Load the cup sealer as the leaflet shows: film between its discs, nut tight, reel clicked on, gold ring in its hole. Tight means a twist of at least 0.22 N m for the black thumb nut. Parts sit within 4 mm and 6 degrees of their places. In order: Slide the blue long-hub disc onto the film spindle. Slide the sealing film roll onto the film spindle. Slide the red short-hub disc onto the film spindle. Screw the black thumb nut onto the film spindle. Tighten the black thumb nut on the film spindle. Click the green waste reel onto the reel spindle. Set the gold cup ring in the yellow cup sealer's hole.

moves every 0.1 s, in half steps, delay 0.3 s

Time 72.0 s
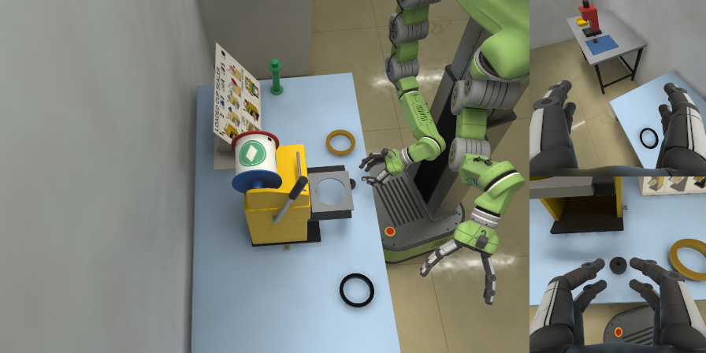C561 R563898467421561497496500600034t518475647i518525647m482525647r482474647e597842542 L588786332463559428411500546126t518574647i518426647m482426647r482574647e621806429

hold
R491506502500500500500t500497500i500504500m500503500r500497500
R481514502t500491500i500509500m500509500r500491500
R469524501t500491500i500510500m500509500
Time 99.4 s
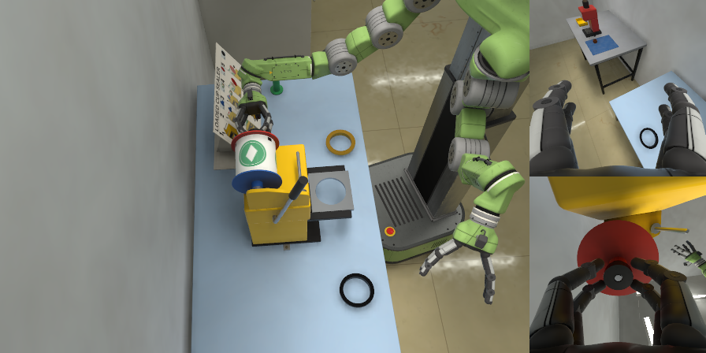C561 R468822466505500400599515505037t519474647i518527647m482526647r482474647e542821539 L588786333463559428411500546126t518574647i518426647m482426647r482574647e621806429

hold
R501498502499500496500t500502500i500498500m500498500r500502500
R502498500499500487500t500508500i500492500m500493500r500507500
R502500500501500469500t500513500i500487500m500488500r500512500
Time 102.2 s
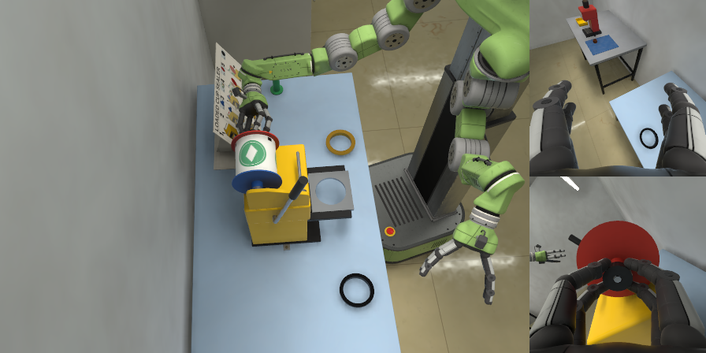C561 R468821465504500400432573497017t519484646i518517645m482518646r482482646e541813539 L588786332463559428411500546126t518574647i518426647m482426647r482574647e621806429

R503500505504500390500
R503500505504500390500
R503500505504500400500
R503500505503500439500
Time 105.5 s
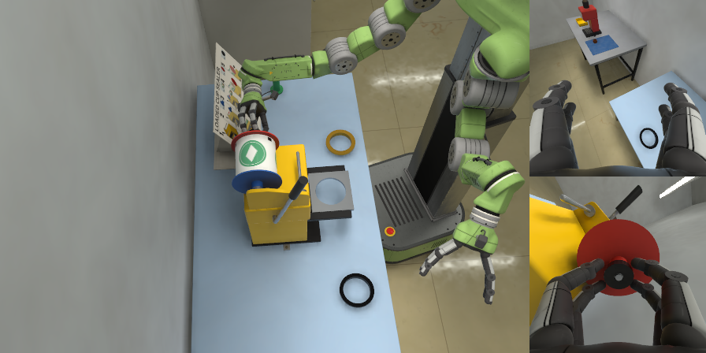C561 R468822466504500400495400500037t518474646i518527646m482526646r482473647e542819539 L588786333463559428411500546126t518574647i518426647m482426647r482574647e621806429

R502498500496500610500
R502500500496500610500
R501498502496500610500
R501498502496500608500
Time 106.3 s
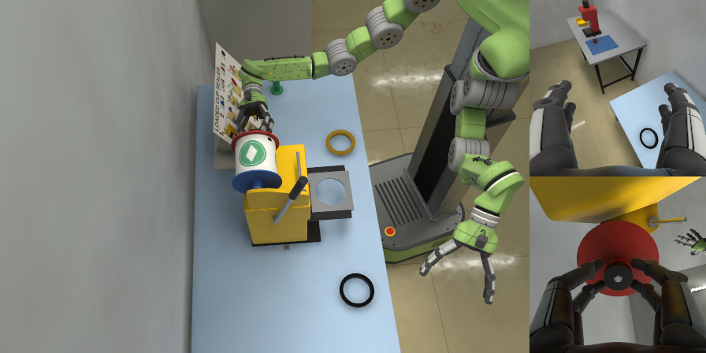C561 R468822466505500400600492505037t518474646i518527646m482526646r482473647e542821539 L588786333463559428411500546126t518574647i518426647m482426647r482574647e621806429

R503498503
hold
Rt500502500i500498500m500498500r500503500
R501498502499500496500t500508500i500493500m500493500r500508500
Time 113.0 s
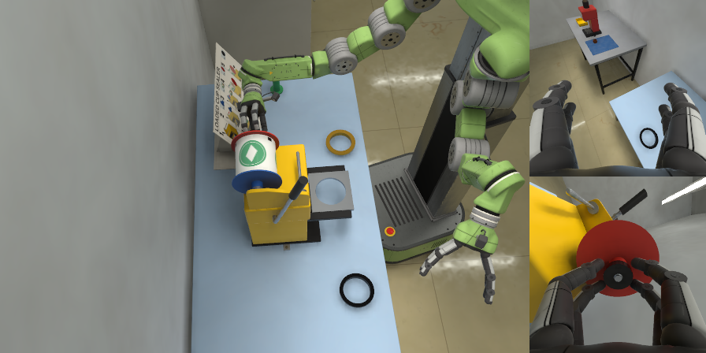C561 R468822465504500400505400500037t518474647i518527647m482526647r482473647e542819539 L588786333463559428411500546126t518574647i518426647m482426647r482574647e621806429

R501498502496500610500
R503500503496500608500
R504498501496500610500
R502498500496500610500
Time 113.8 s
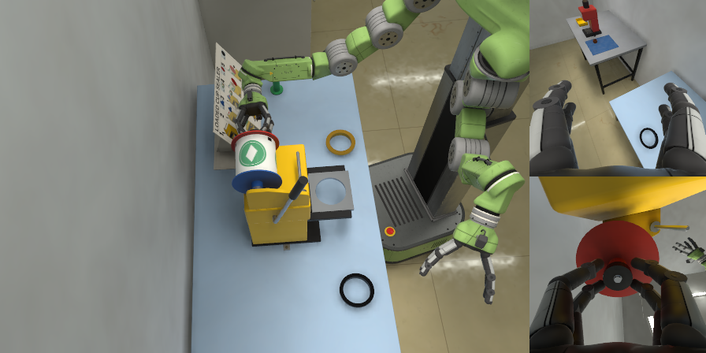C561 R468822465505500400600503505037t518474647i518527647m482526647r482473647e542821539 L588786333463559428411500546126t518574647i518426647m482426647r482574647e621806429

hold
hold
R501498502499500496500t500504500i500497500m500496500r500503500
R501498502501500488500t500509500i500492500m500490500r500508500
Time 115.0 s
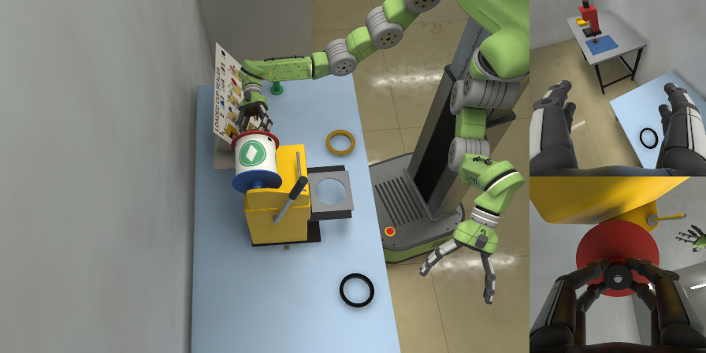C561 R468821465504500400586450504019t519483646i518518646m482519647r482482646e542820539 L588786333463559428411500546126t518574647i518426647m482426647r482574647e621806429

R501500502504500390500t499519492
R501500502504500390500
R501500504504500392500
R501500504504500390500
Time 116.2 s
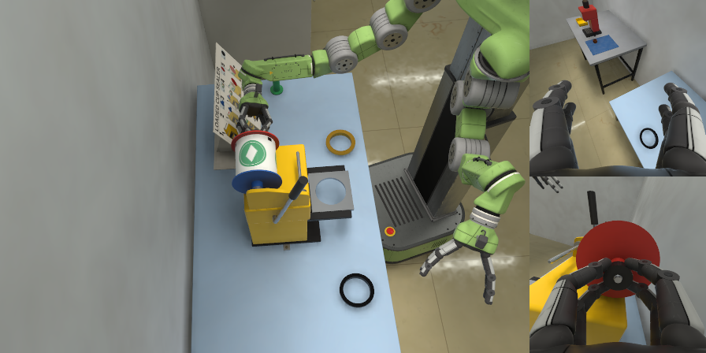C561 R468821465505500400401487495017t519484646i518517646m482518647r482483646e541817538 L588786333463559428411500546126t518574647i518426647m482426647r482574647e621806429

R501502504504500390500
R501502502504500390500i501474488m501471487r501526488
R503502503506500392500
R503500505506500390500
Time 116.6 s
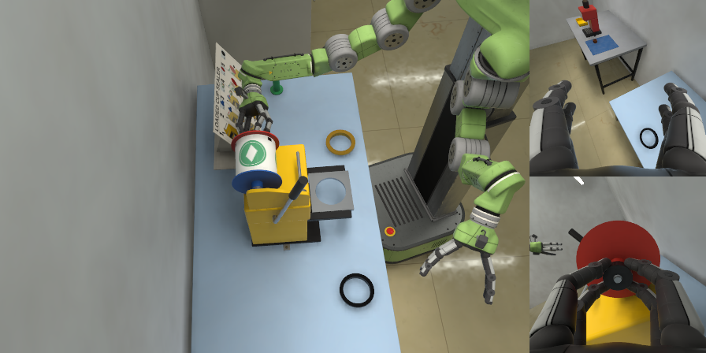C561 R468821465505500400424565496017t519484646i518517646m482517646r482482646e541814538 L588786333463559428411500546126t518574647i518426647m482426647r482574647e621806429

R503502503504500390500
R503502503504500392500
R503500505504500390500
R503500503505500396500
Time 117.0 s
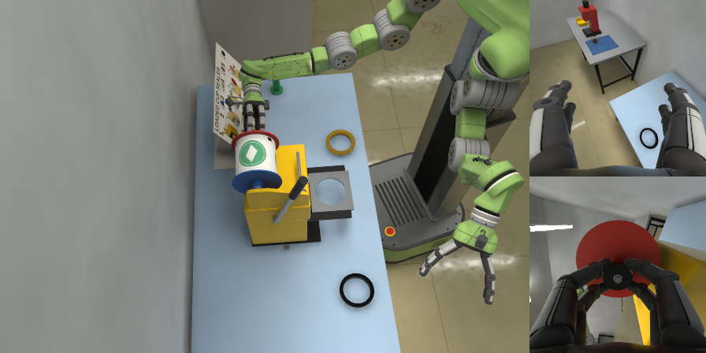C561 R468821465504500400496600500017t519484646i518517646m482517647r482482646e541811538 L588786333463559428411500546126t518574647i518426647m482426647r482574647e621806429

R503500503504500435500
R503500505502500476500
hold
hold
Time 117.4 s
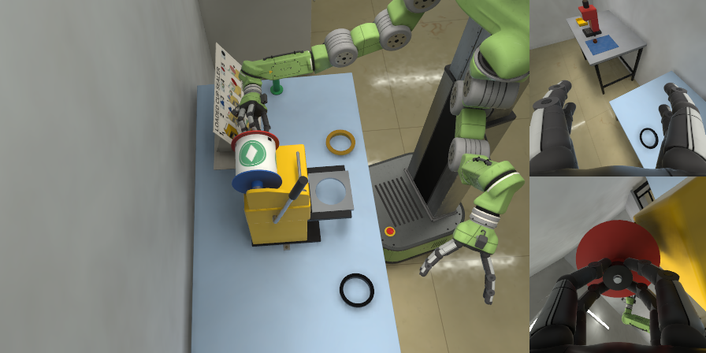C561 R468821465504500400562578503017t519484646i518517646m482517647r482482646e541808538 L588786333463559428411500546126t518574647i518426647m482426647r482574647e621806429

R501498502500500500500i501474487m501471486r501527487
Ri501474487m501471486r501527487
Ri501474487m501471486r501526487
Ri501474487m501471486r501526487
Rt499516493i501478490m501475489r501523490
Rt499507498i501490497m501489497r501510497
R503500505500500502500t500499500i500501500m500500501r500500501
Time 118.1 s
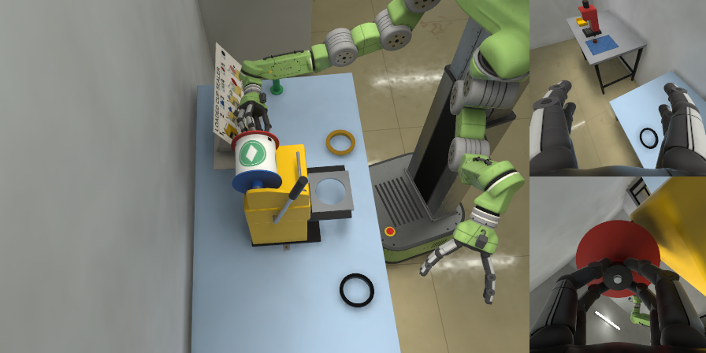C561 R468821465504500400563577503018t519484647i518517646m482518647r482482646e541808538 L588786333463559428411500546126t518574647i518426647m482426647r482574647e621806429

R503500503501498506500t500499500m500501500r500499500
R501500502499498512500t500499499i500501499m500501499r500499499
R501500502499500531500t500499499i500501499m500502499r500499499
R501500502497500553500t500496500i500504500m500505500r500497500
R501498502497500580500t499491500i500508501m500508500r500493500
R501498502497500598500t499491500i500506501r500493500
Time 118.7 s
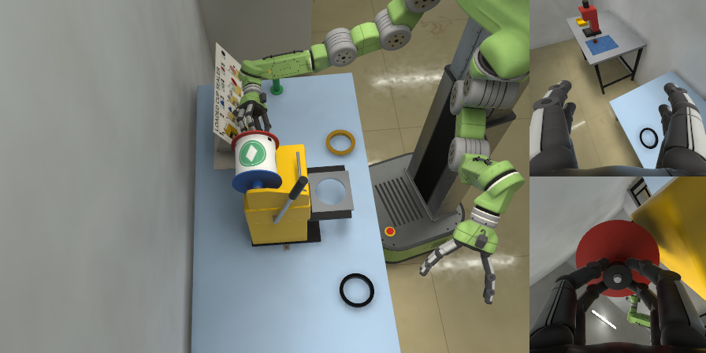C561 R468822465505500400557582503022t519481647i518519646m482520647r482479647e541809538 L588786333463559428411500546126t518574647i518426647m482426647r482574647e621806429

R504498501494500608500m500503500
R504498501494500610500t500499500r500500499
R502498500496500610500t500502500r500502500
R501498502496500610500
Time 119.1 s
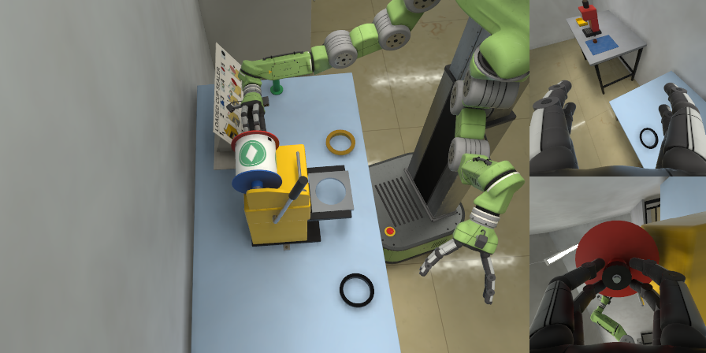C561 R468822465505500400487599500038t518472646i518526647m482527647r482471647e541812538 L588786333463559428411500546126t518574647i518426647m482426647r482574647e621806429

R501498502496500610500
R501498502496500610500
R501498502494500610500
R502498500494500608500
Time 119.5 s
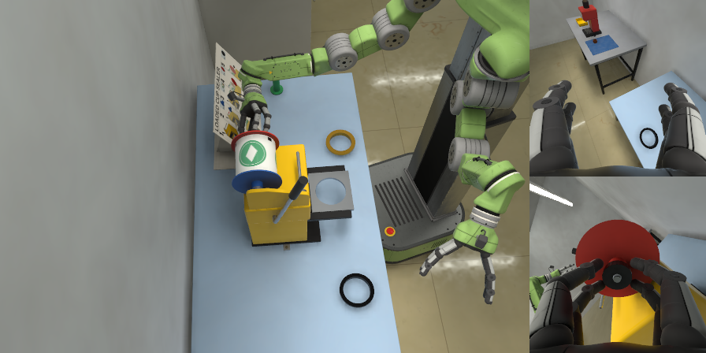C561 R468822465505500400418557497037t519473646i518526647m482527647r482473647e541815539 L588786333463559428411500546126t518574647i518426647m482426647r482574647e621806429

R502498500496500608500
R503498503496500610500
R503500503496500610500
R501500502496500608500
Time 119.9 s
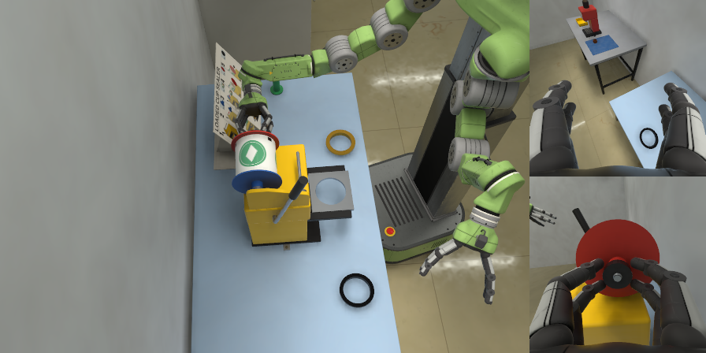C561 R468822465504500400401489496037t519474646i518526647m482527647r482473647e542817538 L588786333463559428411500546126t518574647i518426647m482426647r482574647e621806429

R502498500496500610500
R502498500496500608500
R502498500496500608500
R501498502496500608500
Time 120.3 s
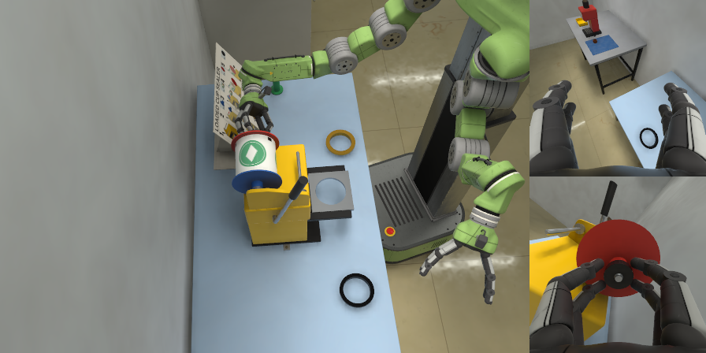C561 R468822465504500400442419497037t519474646i518526647m482527647r482473647e542819539 L588786333463559428411500546126t518574647i518426647m482426647r482574647e621806429

R501498502496500610500
R501498502496500610500
R501498502496500610500
R503498503496500608500
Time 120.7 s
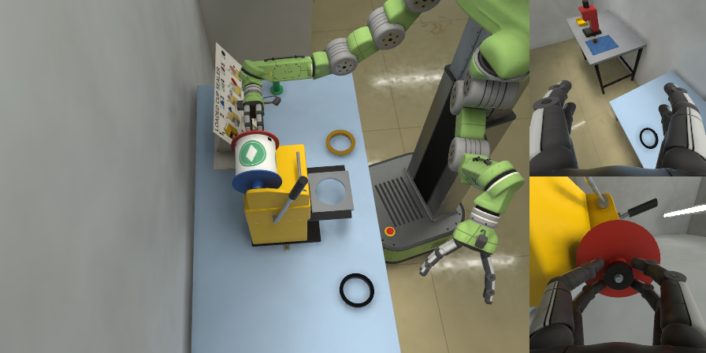C561 R468822465504500400530405501037t519474646i518526647m482527647r482473647e542820539 L588786333463559428411500546126t518574647i518426647m482426647r482574647e621806429

R504498501496500608500
R502498500496500610500
R502498500496500608500
R501498502496500600500
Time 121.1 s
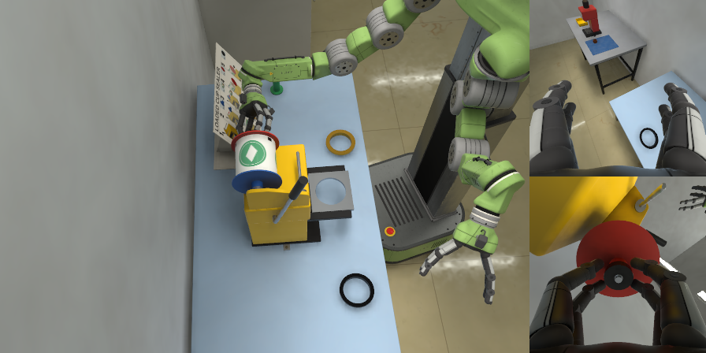C561 R468822465504500400591458504037t519474646i518526647m482527647r482473647e542821539 L588786333463559428411500546126t518574647i518426647m482426647r482574647e621806429

R501500502498500565500
R501498502500500527500
hold
hold
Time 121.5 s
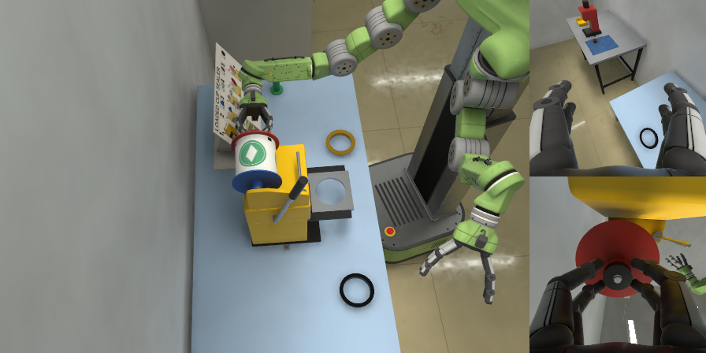C561 R468822465505500400597525504037t519474646i518526647m482527647r482473647e542821539 L588786333463559428411500546126t518574647i518426647m482426647r482574647e621806429

R502498500499500494500t500501500i500498500m500497499r500502500
R502498500499500485500t500507500i500493500m500492499r500507500
R501498502501500469500t500511500i500488500m500487500r500512500
R501500502502500449500t500511500i500489500m500489500r500511500
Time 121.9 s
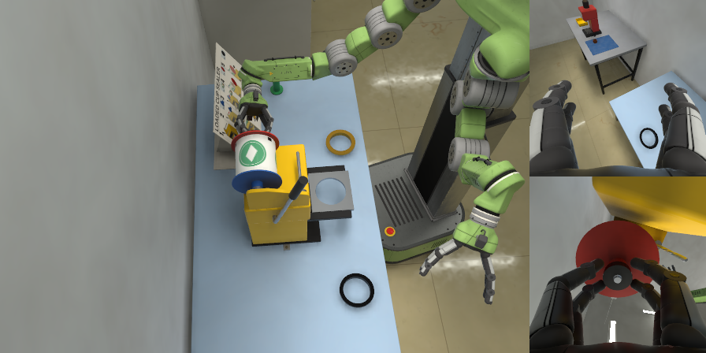C561 R468822465505500400596526504036t519474646i518526647m482526647r482474647e542821539 L588786333463559428411500546126t518574647i518426647m482426647r482574647e621806429

R501500502502500422500t500503498i500493497m500493497r500507497
R502498500504500400500t500509495i500483492m500482491r500517492
R502498500504500392500t500516492i500474487m500472486r500526487
R501500502504500392500
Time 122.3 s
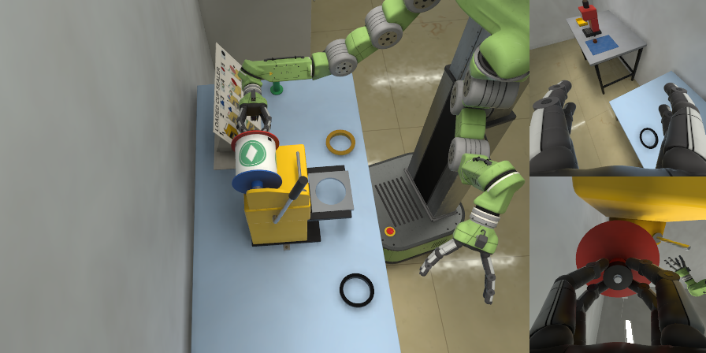C561 R468822465505500400600497505021t519482647i518519648m482521648r482480648e542821539 L588786333463559428411500546126t518574647i518426647m482426647r482574647e621806429

R501500504504500390500i500476489m500475489
R501500504504500390500t499514494
R501500504504500390500
R501500504504500390500
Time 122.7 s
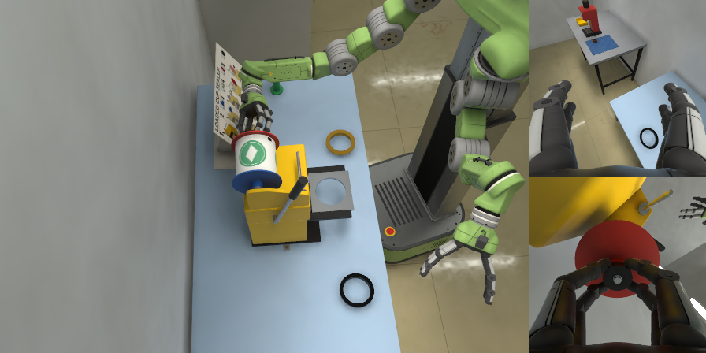C561 R468821465505500400567425503018t519483645i518517646m482518646r482482646e542820538 L588786332463559428411500546126t518574647i518426647m482426647r482574647e621806429

R501500504504500390500
R501502504504500392500
R501502504504500390500
R501502504504500390500
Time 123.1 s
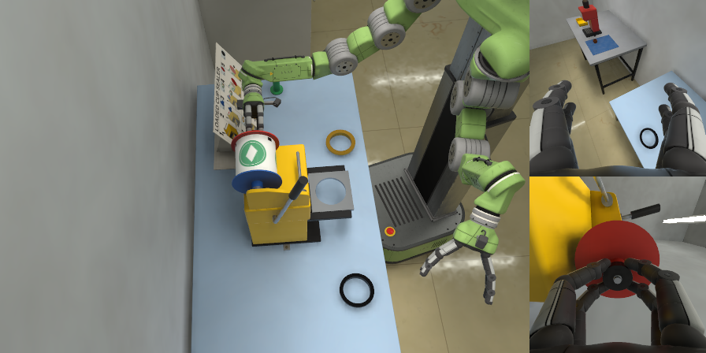C561 R468821464504500400490401499018t519483645i518517646m482518646r482482646e542819538 L588786332463559428411500546126t518574647i518426647m482426647r482574647e621806429

R501502504504500390500
R501502504504500390500
R501502504504500392500
R503502505503500394500
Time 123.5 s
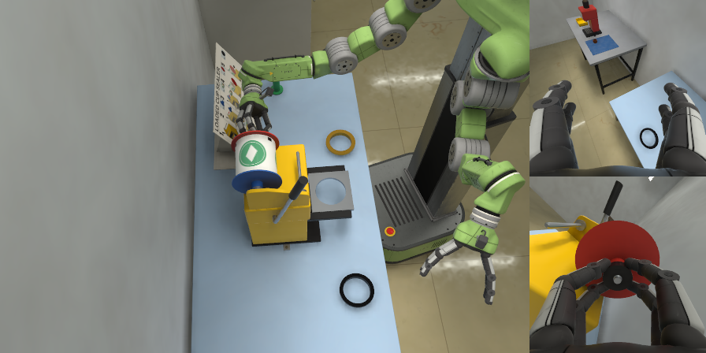C561 R468821464504500400420440496018t519483645i518517646m482518646r482482646e542818538 L588786332463559428411500546126t518574647i518426647m482426647r482574647e621806429

R503502505505500413500
R503502505504500435500
R503502505501500445500
R503502505503500447500
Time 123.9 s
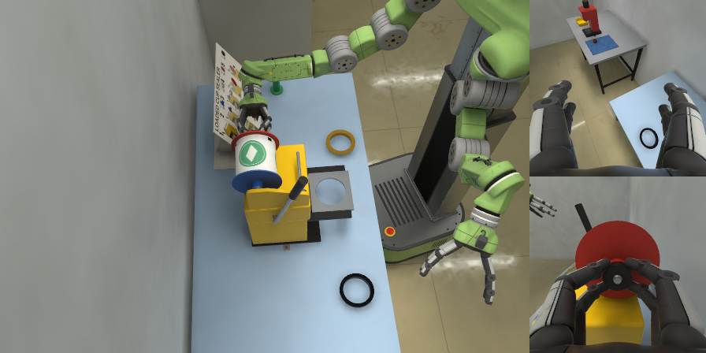C561 R468821464504500400402522496018t519483645i518517646m482518645r482482646e542816538 L588786332463559428411500546126t518574647i518426647m482426647r482574647e621806429

R503502505503500447500
R503502505503500447500
R503502505503500447500
R503500505503500447500
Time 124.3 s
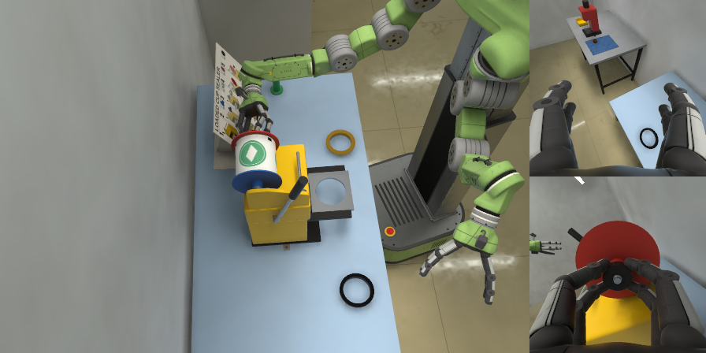C561 R468821464504500400419558497018t519483645i518517646m482518645r482482646e541815538 L588786332463559428411500546126t518574647i518426647m482426647r482574647e621806429

R503500505501500447500
R503500505502500449500
R503500505501500461500
R501498502500500502500
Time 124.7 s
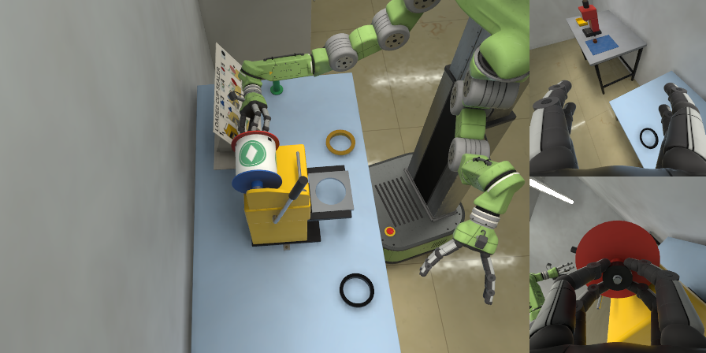C561 R468821464504500400448585498018t519483645i518517646m482518645r482482646e541814538 L588786332463559428411500546126t518574647i518426647m482426647r482574647e621806429

hold
hold
hold
hold
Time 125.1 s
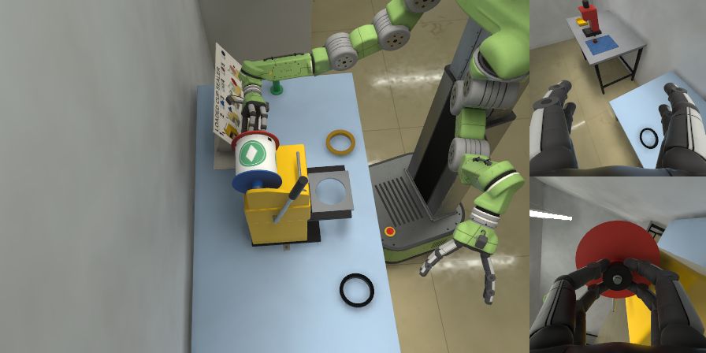C561 R468821464504500400455590498018t519483645i518517646m482517645r482482646e541813538 L588786333463559428411500546126t518574647i518426647m482426647r482574647e621806429

R503498503501500480500
R503498503501500461500t499519491i501470484m501469484r500532483
R503498503501500469500t499521489i501468482m501467482r501534481
hold
hold
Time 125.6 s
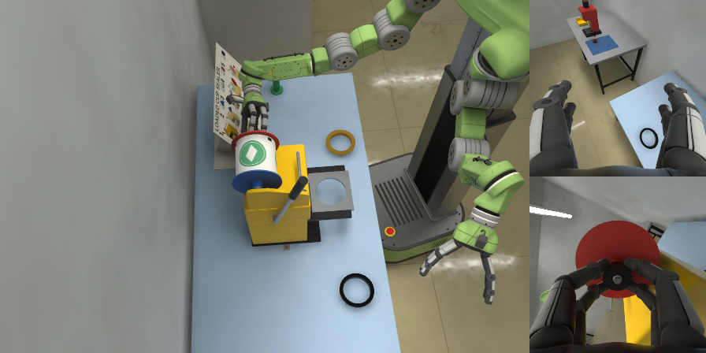C561 R468821464504500400465593499018t519483645i518516646m482518645r482482646e541813538 L588786333463559428411500546126t518574647i518426647m482426647r482574647e621806429

Rt500516493i500475488m500474488r500526488
Rt500505498i500491497m500491497r500509497
R503498505t500499500i500501500m500501500r500499500
Rt500499500r500499500
Rt500499500i500501500m500501500r500499500
Rt500498500i500501500m500501500r500498500
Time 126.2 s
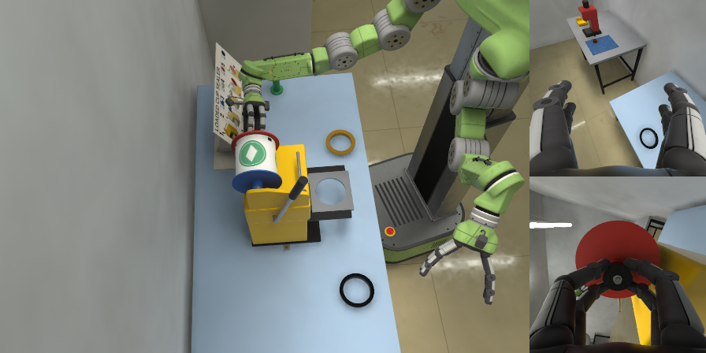C561 R468821464504501400472596499019t519482645i518517646m482519646r482482646e542813538 L588786333463559428411500546126t518574647i518426647m482426647r482574647e621806429

Rt500494500i500507500m500505500r500494500
Rt499490501i500511500m500508500r500491500
Rt499493501i500511500r500492500
Ri500505501
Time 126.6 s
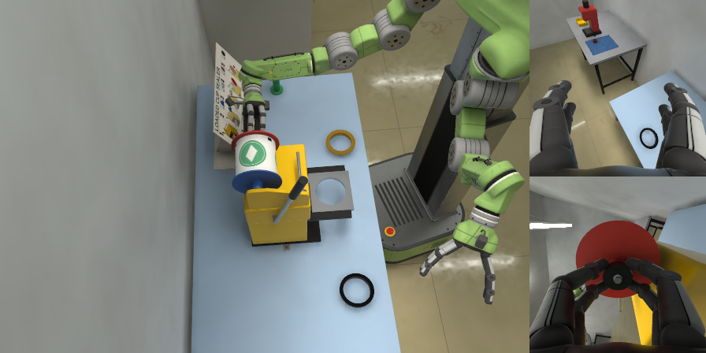C561 R468821465504500400473596499026t519478645i518521646m482522646r482478646e542813538 L588786333463559428411500546126t518574647i518426647m482426647r482574647e621806429

Rr500499500
Ri500499500
hold
hold
R502498509t500493500i500506500m500506500r500494500
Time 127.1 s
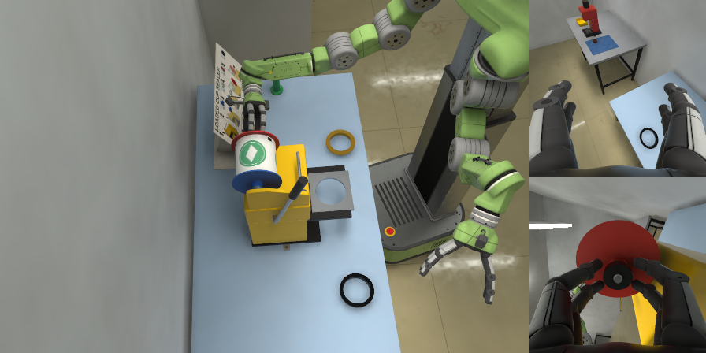C561 R468821465504500400473596499042t518472646i518529646m482529646r482471646e541813538 L588786333463559428411500546126t518574647i518426647m482426647r482574647e621806429

R502498519t500490500i500509500m500509500r500491500
R500498535
R500500551
R504506567499504504500
R510514577502508509500
R521526583505514514500
